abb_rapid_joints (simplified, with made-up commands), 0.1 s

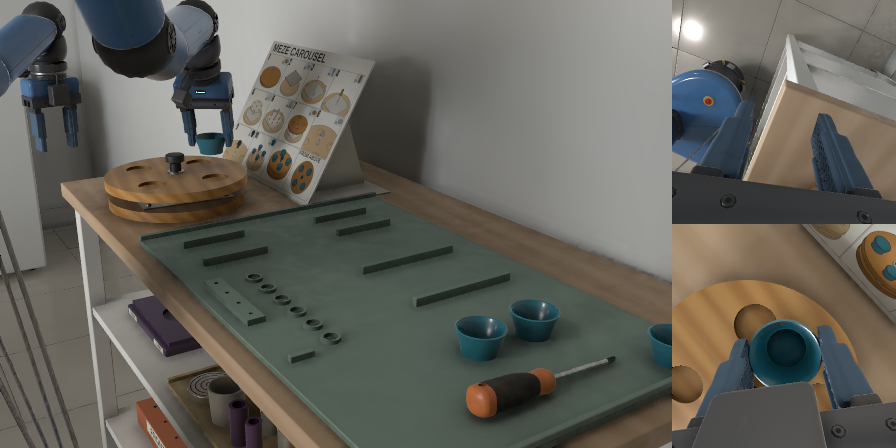R joints -39 35 60 0 -76 0, 573 184 109, 26 21 -94, 63 -78 0, 56. L joints 36 10 96 0 -107 -131, 417 457 82, -1 0 -100, 100 -9 -1, 50. Torso joints 818. Base. Camera -285 -901 429, 70 63 -34, 67 -74 0
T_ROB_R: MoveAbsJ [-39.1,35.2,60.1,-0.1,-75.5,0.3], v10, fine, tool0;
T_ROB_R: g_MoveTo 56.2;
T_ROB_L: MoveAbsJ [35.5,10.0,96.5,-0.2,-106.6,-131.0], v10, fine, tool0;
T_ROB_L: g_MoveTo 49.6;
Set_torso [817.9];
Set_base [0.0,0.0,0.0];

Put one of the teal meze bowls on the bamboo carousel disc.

T_ROB_R: MoveAbsJ [-41.4,39.5,51.2,0.1,-70.6,-0.2], v400, fine, tool0;
T_ROB_R: g_MoveTo 50.7;
T_ROB_L: MoveAbsJ [35.4,9.9,96.6,-0.2,-106.7,-131.0], v10, fine, tool0;
Set_base [0.0,-0.1,0.0];
